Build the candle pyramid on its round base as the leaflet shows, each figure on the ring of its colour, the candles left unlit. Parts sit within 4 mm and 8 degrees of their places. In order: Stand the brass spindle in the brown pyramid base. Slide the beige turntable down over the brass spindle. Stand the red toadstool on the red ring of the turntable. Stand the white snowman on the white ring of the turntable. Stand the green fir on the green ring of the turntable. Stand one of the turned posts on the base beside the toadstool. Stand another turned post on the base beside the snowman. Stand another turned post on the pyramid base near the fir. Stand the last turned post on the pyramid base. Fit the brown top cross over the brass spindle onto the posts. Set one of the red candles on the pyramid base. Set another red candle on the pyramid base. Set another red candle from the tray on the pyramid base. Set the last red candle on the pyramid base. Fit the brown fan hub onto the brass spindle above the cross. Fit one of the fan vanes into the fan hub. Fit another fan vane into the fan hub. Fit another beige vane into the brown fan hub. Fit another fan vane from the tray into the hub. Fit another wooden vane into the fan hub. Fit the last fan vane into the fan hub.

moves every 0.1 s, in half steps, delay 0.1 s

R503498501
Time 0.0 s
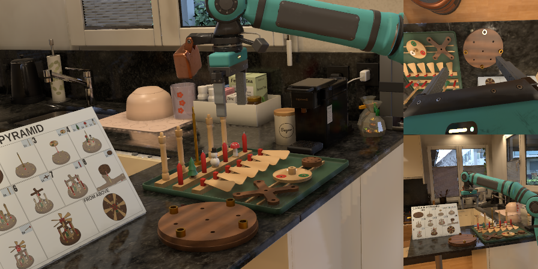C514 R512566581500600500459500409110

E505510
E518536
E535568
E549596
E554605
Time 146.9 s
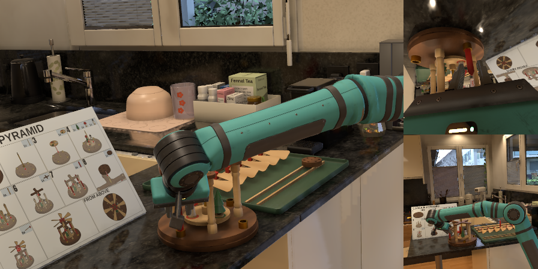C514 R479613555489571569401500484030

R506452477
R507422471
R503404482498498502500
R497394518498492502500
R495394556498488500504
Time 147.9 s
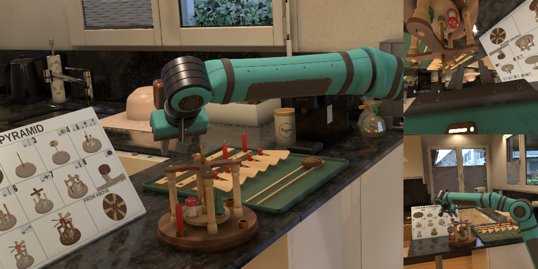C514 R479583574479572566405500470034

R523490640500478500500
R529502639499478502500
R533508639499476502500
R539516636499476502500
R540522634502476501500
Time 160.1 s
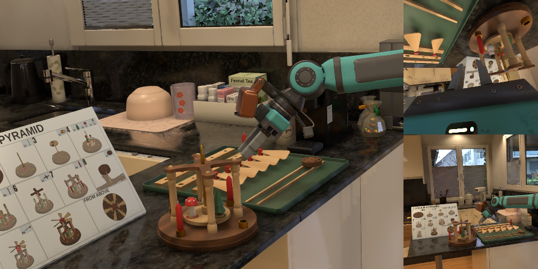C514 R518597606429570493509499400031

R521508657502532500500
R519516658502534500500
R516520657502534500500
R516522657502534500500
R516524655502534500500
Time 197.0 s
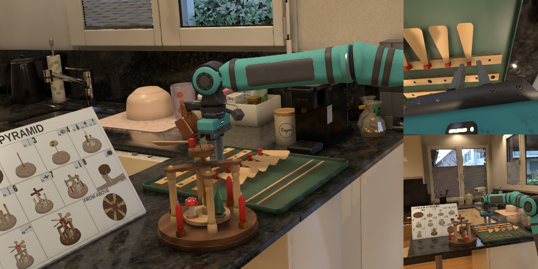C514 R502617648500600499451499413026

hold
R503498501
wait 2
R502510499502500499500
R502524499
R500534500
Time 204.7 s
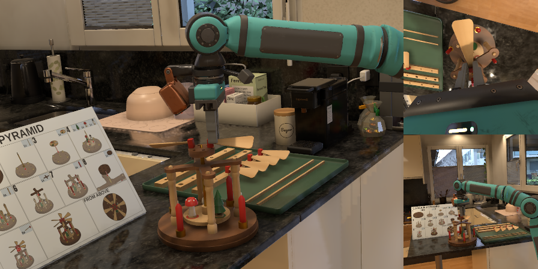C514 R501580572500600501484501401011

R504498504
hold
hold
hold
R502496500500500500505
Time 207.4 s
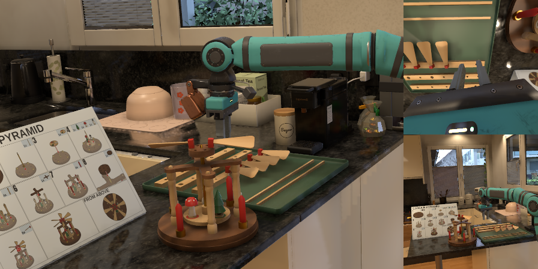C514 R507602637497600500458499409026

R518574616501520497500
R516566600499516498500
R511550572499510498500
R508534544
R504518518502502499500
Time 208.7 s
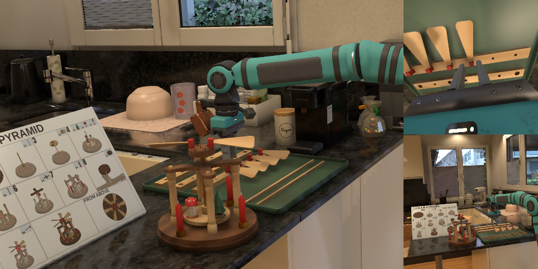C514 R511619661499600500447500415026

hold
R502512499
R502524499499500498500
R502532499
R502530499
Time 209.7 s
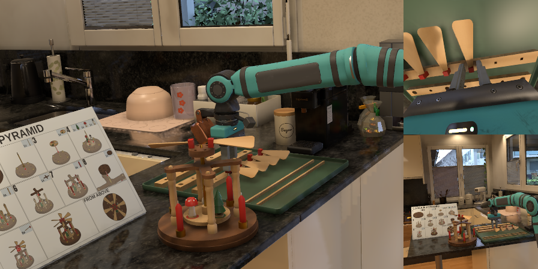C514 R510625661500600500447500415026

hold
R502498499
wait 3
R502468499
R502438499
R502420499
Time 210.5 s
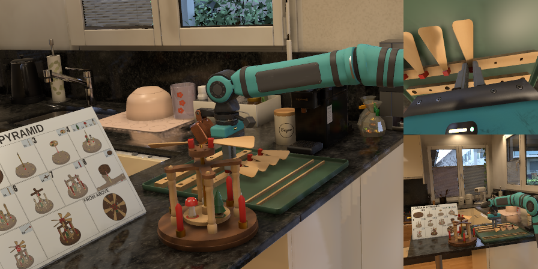C514 R510624661500600500447500415011

R502428499
R502452499
hold
hold
hold
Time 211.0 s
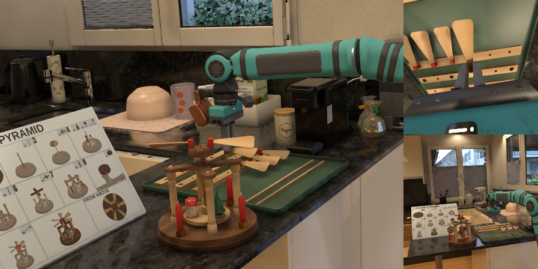C514 R510611661500600500447500415011

R501486490500506500500
R497472476500512500500
R494450449499524498500
R492436423498534497500
R492424400498544497500
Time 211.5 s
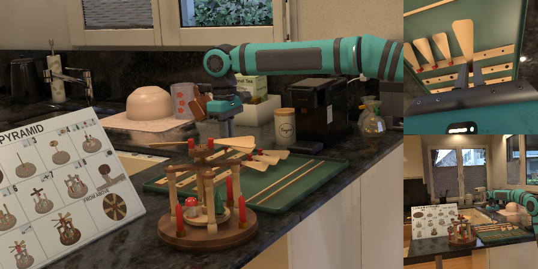C514 R509606656501600499439500421011

R493420387499550498500
R493422380499554499500
R493424379497556500500
R494424378497556500500
R493424378497556501500
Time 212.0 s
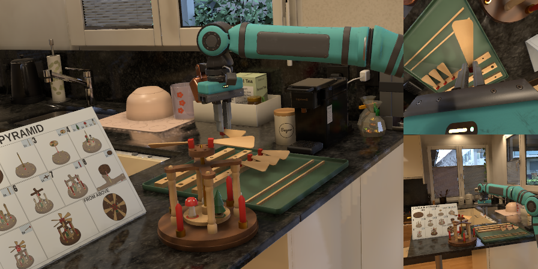C514 R507588630501600498413500452011

R492428377500556500500
R489432375500558500500
R484436375500560500500
R482440372500560500500
R476446373502562500500
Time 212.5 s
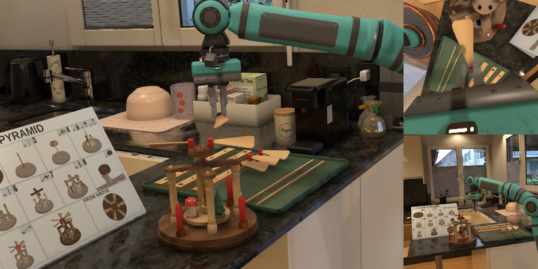C514 R504573601500600498400500496011

R470456372502564500500
R458474378502566500500
R446496387502564500500
R445522413501554497500
R449540439501542497500
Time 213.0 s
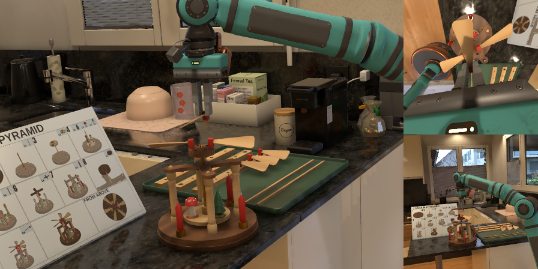C514 R495566573500600501410499544011

R468544470500524500500
R485536488500512500500
R499520498
hold
hold
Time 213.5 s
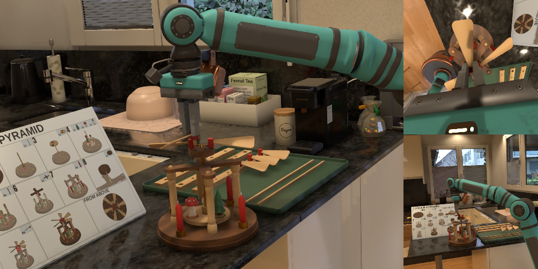C514 R489575567501600502418500558011

hold
hold
hold
R504496502
R503496505
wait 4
R503498500
R504502499
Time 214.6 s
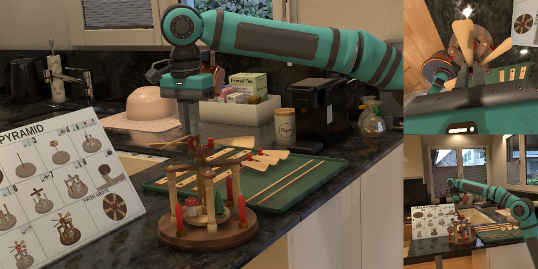C514 R489575568501600502418500558011

R504506499
R504508502
R504510502
R503510500
R503510500
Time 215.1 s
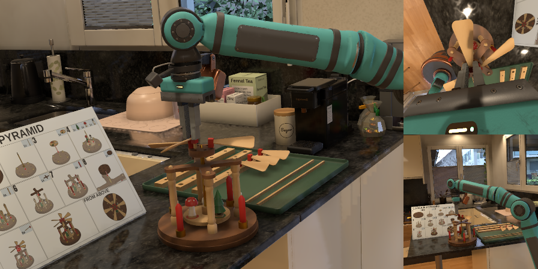C514 R489577568501600502418500558011

R503510500
R504510502
R504510502500496500500
R504508499500494500500
R503504501
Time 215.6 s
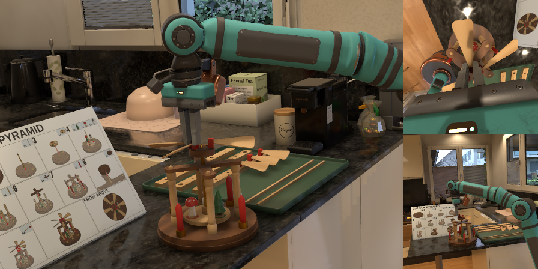C514 R489580567501600502418500557011

hold
hold
R503498501499500503505
hold
hold
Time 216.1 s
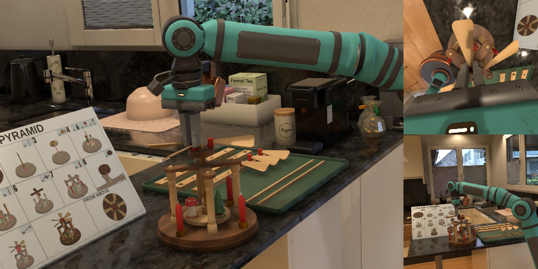C514 R489581567501600502417499555017

R504496502
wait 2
R503480501
R505462504500498500500
R506450520500492500500
R511452543500484500500
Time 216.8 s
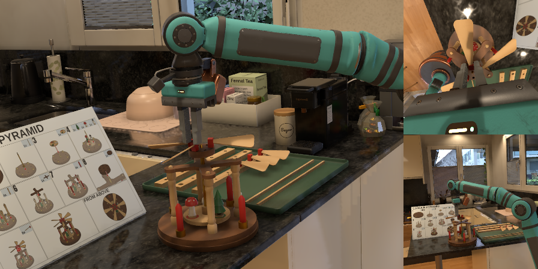C514 R489578567500600502417499555016

R517468579500472500500
R526488610499458498510
R533512630498448501500
R536528635498444501500
R537542631500444500500
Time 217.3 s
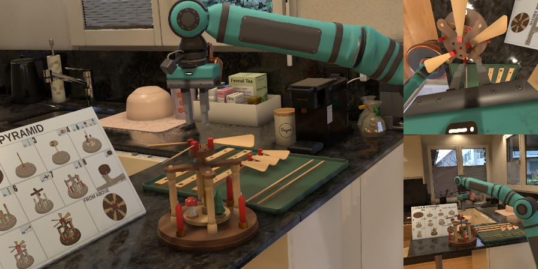C514 R493573586500600501406500533026

R538550629500442500500
R538558626500442500500
R540560626500442500500
R540564623500444500500
R541566622502444500500
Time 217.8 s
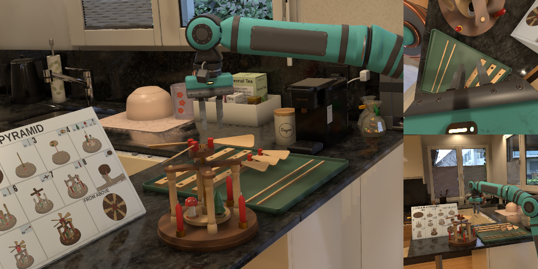C514 R501585615500600499401500488026

R541568620502444500500
R543568618502444501500
R540568618502444501500
R539568620502446501500
R539566620502448501500
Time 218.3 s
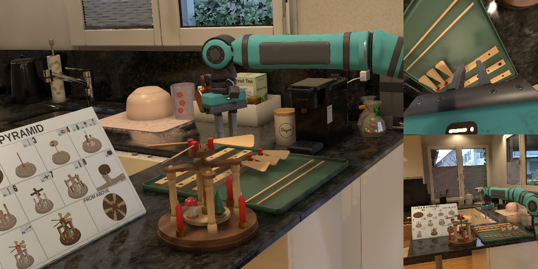C514 R510601643500600500416500446026

R538564618500450500500
R536556606501456499500
R529548590503464500500
R520536563503476500500
R514524539501484502500
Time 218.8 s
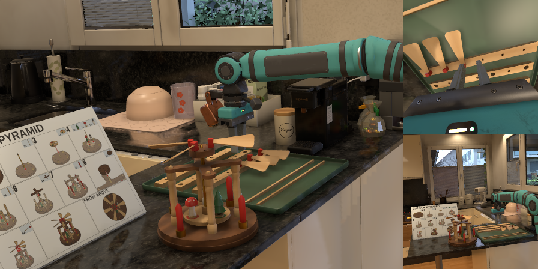C514 R518615668501600500441500419026

R507512517
R503504505
hold
hold
hold
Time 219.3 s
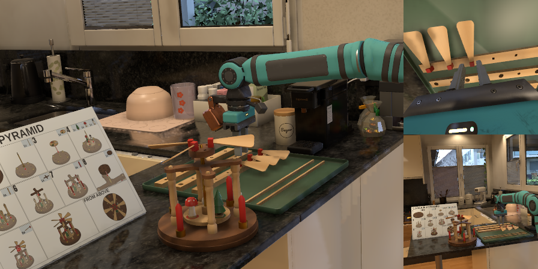C514 R519619674500600500447500415026

hold
hold
R501498497
R500498496
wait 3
R501510497
R501524497
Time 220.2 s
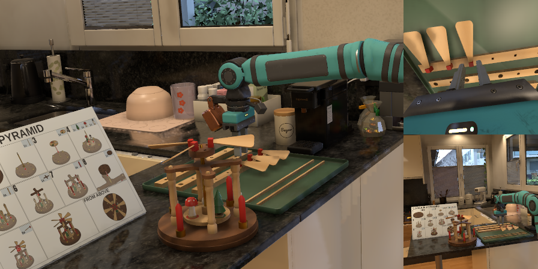C514 R519619673500600500447500415026

R502534499
R502530499
R502518499
hold
hold
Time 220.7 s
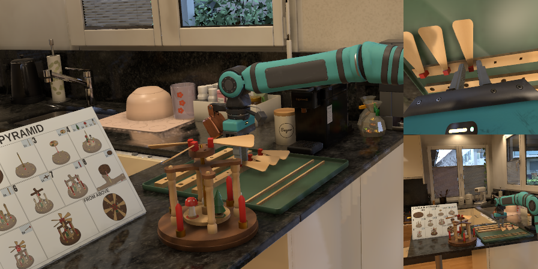C514 R519625673500600500447500415026

hold
R502498499500500500483
hold
hold
hold
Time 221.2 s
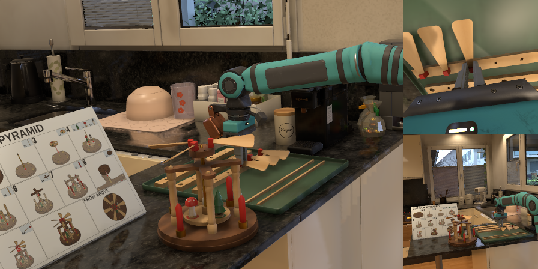C514 R519625673500600500447500415012

hold
R502498499500500500497
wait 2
R502468499
R501438497
R502420496
R501428497
R502452499
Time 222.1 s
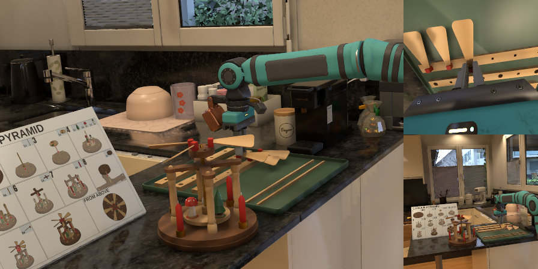C514 R519617673500600500447500415011

hold
hold
hold
R499488487500496500500
R496478472500490500500
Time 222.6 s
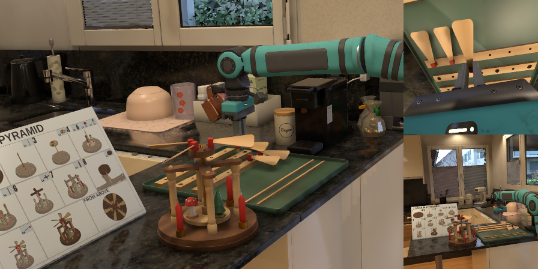C514 R519611673500600500447500415011

R489462441500476500500
R482454413501464502500
R476446388501452502500
R474442376501444502500
R474442371501440502500
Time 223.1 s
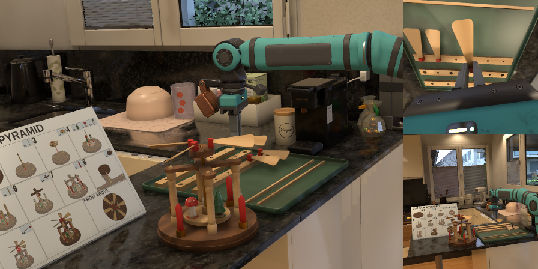C514 R516604659500600500466500406011

R472442371500438500500
R473442371498438500500
R472440371498436500500
R473440371498436502500
R472440371498436502500
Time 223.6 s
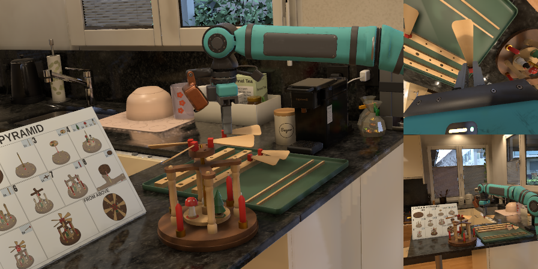C514 R509589627499600501519501402011

R473442369498436501500
R472444371497436501500
R474448370497438501500
R473452373497440501500
R476464383498448499500
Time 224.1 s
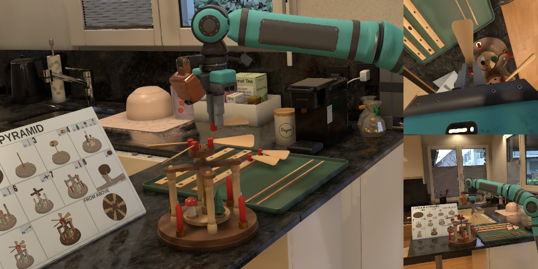C514 R502577597498600499564500423011

R479476399500456500500
R486492429499470501500
R493504457498482501500
R498506484
hold
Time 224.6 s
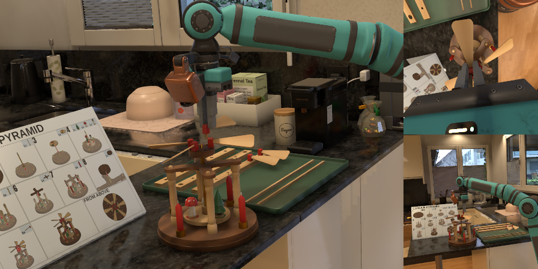C514 R498574579499600499583500444011

hold
R503498501
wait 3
R505496504
R506496505
hold
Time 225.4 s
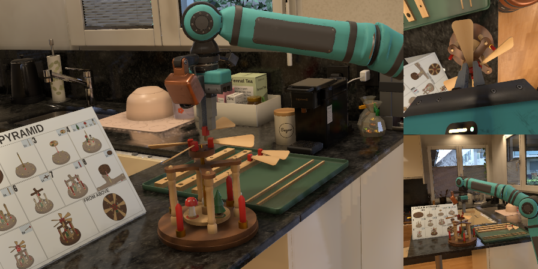C514 R498575579499600498583500444011

hold
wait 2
R503500501
R504502502
R504504502
R504506502
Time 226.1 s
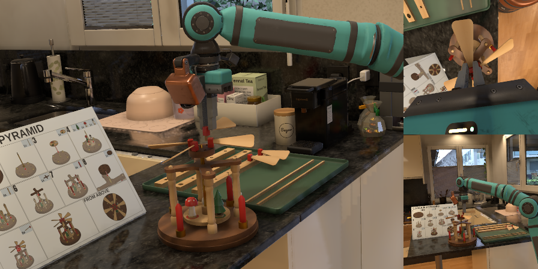C514 R498575579499600498583500444011

R503510501
R503512501
R503512501
R504510502
R502510503
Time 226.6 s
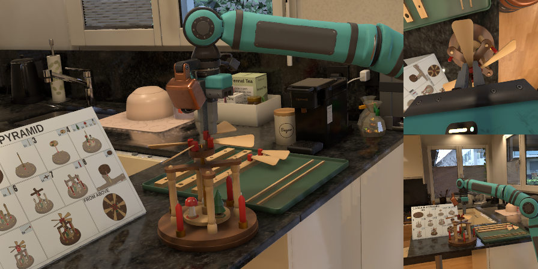C514 R498578579499600498583500444011

R502510503500498500500
R501510502500494500500
R501506502500494500500
R503502501
R504500502500498500500
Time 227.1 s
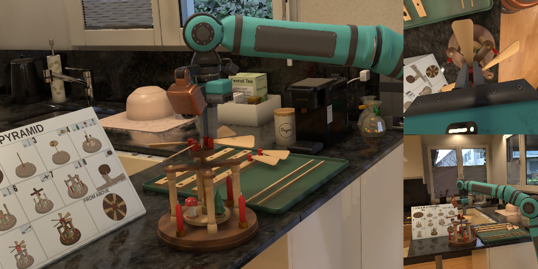C514 R498581579499600498584500446011

hold
hold
hold
R503496501500500500505
hold
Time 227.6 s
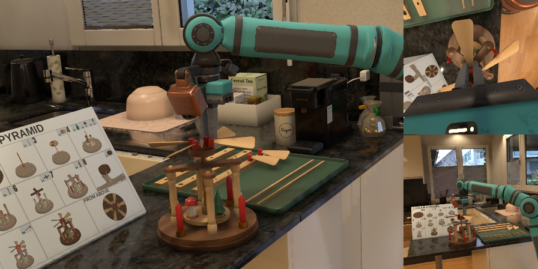C514 R498581580499600498585500447011

hold
R503498501
hold
hold
hold
R503480501
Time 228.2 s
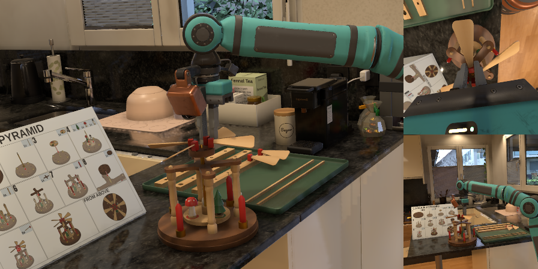C514 R498581579499600498585500447016

R505462504500502500500
R508448521500508500500
R514446545500516500500
R523460583500528500500
R533478614500542500510
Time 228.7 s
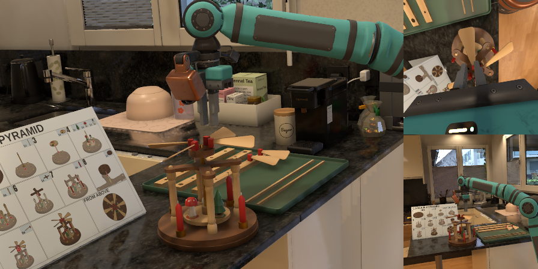C514 R499572584499600498581500441016

R537500633500550500500
R539518637500556500500
R539536633500556500500
R541544632503556500500
R539552631503556499500
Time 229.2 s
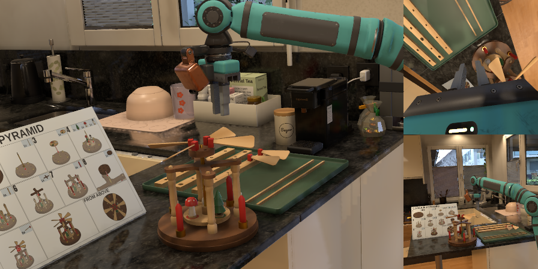C514 R507575614499600498551499414026

R536558628503556499500
R536564624502556501500
R538568624502556501500
R538570621502556500500
R536572620500554498500
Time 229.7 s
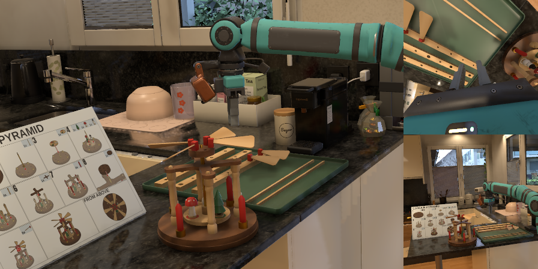C514 R515589643498600499509500400026

R537574618502554498500
R537576619502552500500
R537576616502552500500
R536574613500550500500
R533568603501544498500
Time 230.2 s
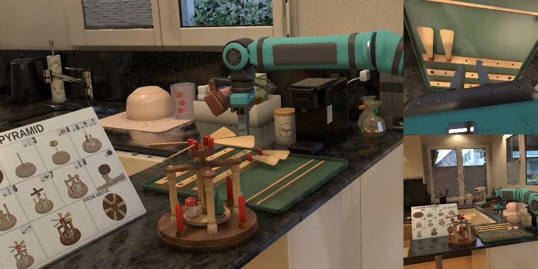C514 R523607670499600500467499406026

R528560588502536499500
R519546559502524499500
R512532534502514499500
R506514515502506499500
hold
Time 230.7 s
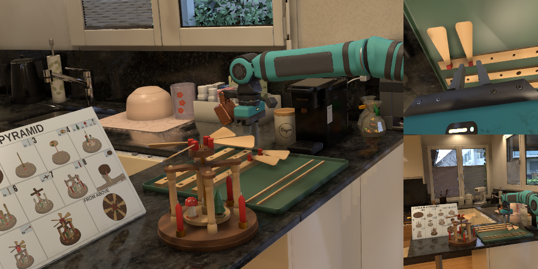C514 R528618685500600500447500415026

R502500499
hold
hold
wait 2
R500498496
R498498494
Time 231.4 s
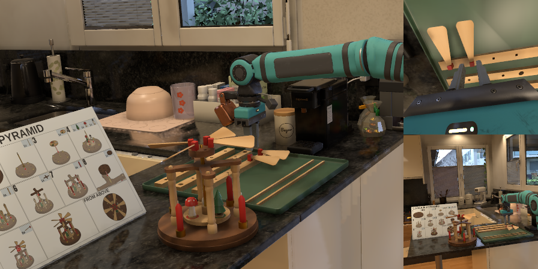C514 R528619686500600500447500415026

hold
hold
hold
R502510499
R502524499498500501500
R502532499
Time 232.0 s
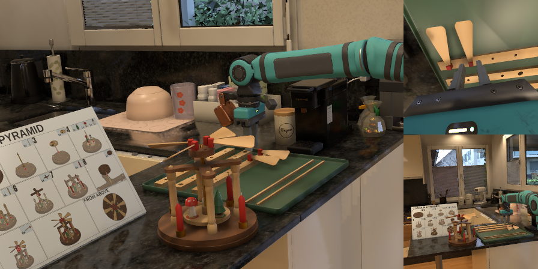C514 R528619685500600500447500415026

R502530499
R502518499
hold
hold
R502496496500500500483
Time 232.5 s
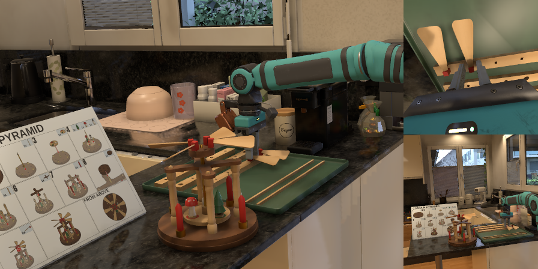C514 R528626686500600500447499415026

hold
hold
hold
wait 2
R501468497
R502440499
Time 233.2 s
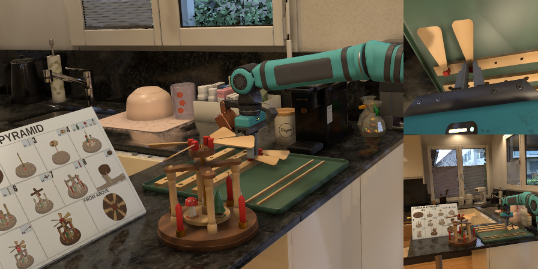C514 R528625685500600500447499415011

R502420499
R502428499
R501452497
hold
hold
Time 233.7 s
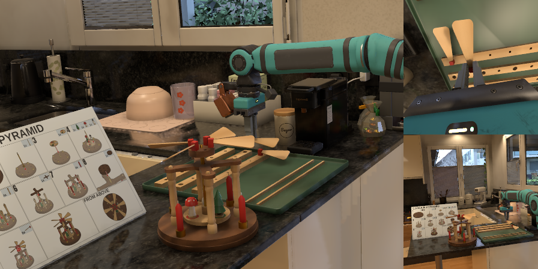C514 R528612685500600500447499415011

hold
R497490488500494500500
R492480472500484500500
R478466441500462500500
R467460415500442500500
R455454391500424500500
